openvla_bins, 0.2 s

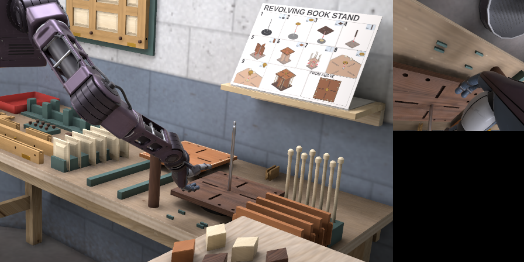R 13 127 1638, 70 2 71, -48 75 45, 63, tips 13 1 105, 20 75 106, 5 78 105, -9 33 56, -18 33 50. Base. Camera 696, 6 -96 -27

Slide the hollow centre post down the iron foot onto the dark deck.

127 116 132 145 143 146 186 128 127 128 128 128 128 128 128 128 128 128 128 128 128 128 128 128 128
